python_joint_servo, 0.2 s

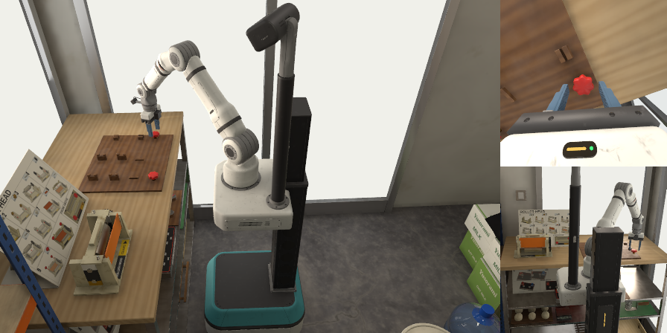R joints 43 39 96 0 45 -23, 475 -389 52, 0 1 -100, -34 -94 -1, 58. Torso joints 556. Base. Camera 84 1231 1099, -4 -78 -62, -100 4 1
arm.servo_j([0.755, 0.687, 1.672, 0.004, 0.791, -0.405])
arm.gripper.move(0.058)
torso.move(0.556)
base.move(0.000, 0.000, 0.000)

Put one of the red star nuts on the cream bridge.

arm.servo_j([0.753, 0.696, 1.676, 0.004, 0.778, -0.404])
